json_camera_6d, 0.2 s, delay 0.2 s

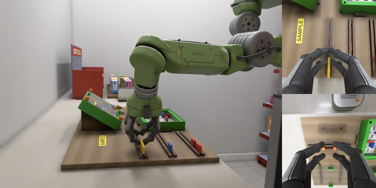R 35 -3 1183, -2 99 15, 15 15 -98, 20, tips 18 -18 147, 18 18 147, -18 18 147, -18 -18 146. L -1 122 670, -9 83 54, 99 0 16, 0, tips 18 7 146, 18 -7 146, -18 -9 147, -18 10 147. Base. Camera 277, 2 -99 -15
{"right": {"position": [0.035, -0.003, 1.183], "rotation": [0.988, -0.005, 0.153, 0.152, 0.151, -0.977], "gripper": 0.020, "thumb": [0.018, -0.018, 0.147], "index": [0.018, 0.018, 0.147], "middle": [-0.018, 0.018, 0.147], "ring": [-0.018, -0.018, 0.146]}, "left": {"position": [-0.001, 0.122, 0.670], "rotation": [-0.133, -0.551, 0.824, 0.988, -0.002, 0.158], "gripper": 0.000, "thumb": [0.018, 0.007, 0.146], "index": [0.018, -0.007, 0.146], "middle": [-0.018, -0.009, 0.147], "ring": [-0.018, 0.010, 0.147]}, "base": [0.000, 0.000, 0.000]}

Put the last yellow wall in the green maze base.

{"right": {"position": [0.036, -0.003, 1.183], "rotation": [0.988, -0.005, 0.153, 0.152, 0.150, -0.977], "gripper": 0.020, "thumb": [0.018, -0.018, 0.147], "index": [0.018, 0.018, 0.147], "middle": [-0.018, 0.018, 0.147], "ring": [-0.018, -0.018, 0.146]}, "left": {"position": [0.005, 0.085, 0.682], "rotation": [-0.234, -0.549, 0.802, 0.963, -0.019, 0.268], "gripper": 0.000, "thumb": [0.018, 0.005, 0.145], "index": [0.018, -0.004, 0.144], "middle": [-0.018, -0.004, 0.145], "ring": [-0.018, 0.005, 0.144]}, "base": [0.000, 0.000, 0.000]}
